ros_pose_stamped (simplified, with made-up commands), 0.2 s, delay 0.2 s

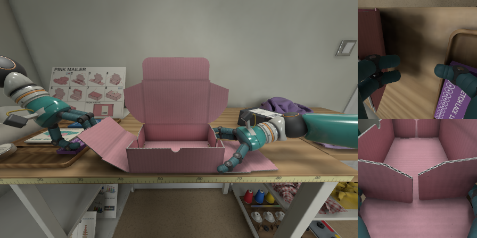R 506 -101 23, -1 95 -33, 100 2 3, 126, tips 0 -83 140, 12 80 141, -12 78 143. L 497 270 51, 1 -58 -81, -1 81 -58, 43, tips 0 31 130, 12 -29 130, -12 -30 130. Base. Head 0 22. Camera 200 0 242, 93 0 -37, 0 -100 0
right_pose: {position: {x: 0.5064, y: -0.1012, z: 0.0230}, orientation: {x: -0.565, y: -0.586, z: -0.414, w: 0.407}}
right_gripper: {position: 0.1261}
right_thumb: {thumb_x: 0.0000, thumb_y: -0.0835, thumb_z: 0.1395}
right_index: {index_x: 0.0115, index_y: 0.0799, index_z: 0.1406}
right_middle: {middle_x: -0.0115, middle_y: 0.0783, middle_z: 0.1428}
left_pose: {position: {x: 0.4972, y: 0.2697, z: 0.0506}, orientation: {x: -0.004, y: 0.952, z: -0.305, w: 0.003}}
left_gripper: {position: 0.0434}
left_thumb: {thumb_x: 0.0000, thumb_y: 0.0310, thumb_z: 0.1303}
left_index: {index_x: 0.0115, index_y: -0.0294, index_z: 0.1304}
left_middle: {middle_x: -0.0115, middle_y: -0.0296, middle_z: 0.1304}
base: {forward: 0.0000, left: 0.0000, turn_left: 0.000}
head: {pan: -0.002, tilt: 0.383}

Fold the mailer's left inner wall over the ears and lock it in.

right_pose: {position: {x: 0.5064, y: -0.1022, z: 0.0190}, orientation: {x: -0.569, y: -0.582, z: -0.410, w: 0.411}}
right_thumb: {thumb_x: 0.0000, thumb_y: -0.0536, thumb_z: 0.1484}
right_index: {index_x: 0.0115, index_y: 0.0710, index_z: 0.1438}
right_middle: {middle_x: -0.0115, middle_y: 0.0443, middle_z: 0.1508}
left_pose: {position: {x: 0.4982, y: 0.2040, z: 0.0561}, orientation: {x: -0.005, y: 0.922, z: -0.388, w: 0.003}}
left_gripper: {position: 0.0449}
left_thumb: {thumb_x: 0.0000, thumb_y: 0.0315, thumb_z: 0.1292}
left_index: {index_x: 0.0115, index_y: -0.0303, index_z: 0.1302}
left_middle: {middle_x: -0.0115, middle_y: -0.0306, middle_z: 0.1302}
head: {pan: 0.000, tilt: 0.382}
